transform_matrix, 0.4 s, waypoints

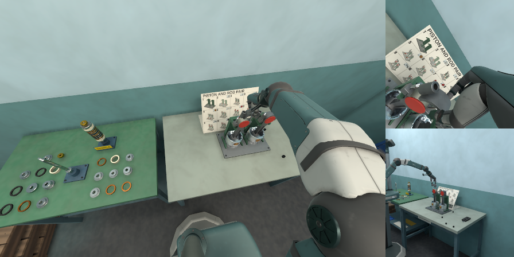R 327 616 365, 27 -3 -96, 5 100 -2, 17, tips 18 24 124, 15 67 125, 6 45 63. Base. Head 79 55. Camera -47 244 841, 11 56 -82, 98 -19 0
matrix: -0.961 0.054 0.270 0.327 0.047 0.998 -0.034 0.616 -0.272 -0.020 -0.962 0.365; gripper: 0.017; thumb: 0.018 0.024 0.124; index: 0.015 0.067 0.125; middle: 0.006 0.045 0.063
base: 0.000 0.000 0.000
head: 1.381 0.961

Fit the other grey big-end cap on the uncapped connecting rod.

matrix: -0.959 0.028 0.282 0.322 0.026 1.000 -0.012 0.639 -0.282 -0.004 -0.959 0.354; gripper: 0.001; thumb: 0.019 0.043 0.119; index: 0.018 0.047 0.119
